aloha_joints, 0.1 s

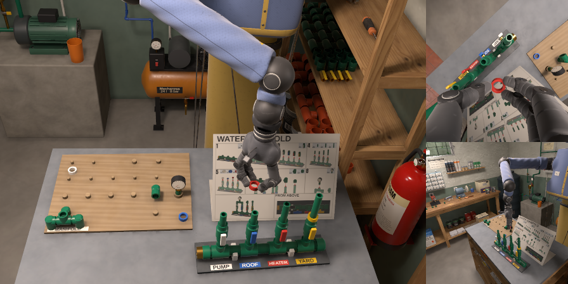R joints 99 11 -112 84 -71 9 -71, 825 52 1101, 2 -1 -100, -57 -82 0, 20, tips 0 -22 176, 15 21 177, -15 20 177. Torso joints 913. Base. Camera 1747 -44 2092, -73 -3 -68, -8 100 5
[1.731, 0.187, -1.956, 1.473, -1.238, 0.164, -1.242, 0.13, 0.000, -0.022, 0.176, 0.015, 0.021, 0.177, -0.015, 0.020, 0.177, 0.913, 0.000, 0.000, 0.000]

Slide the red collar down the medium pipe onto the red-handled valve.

[1.734, 0.106, -1.942, 1.385, -1.253, 0.189, -1.252, 0.03, 0.000, -0.014, 0.173, 0.015, 0.014, 0.175, -0.015, 0.014, 0.175, 0.913, 0.000, 0.000, 0.000]
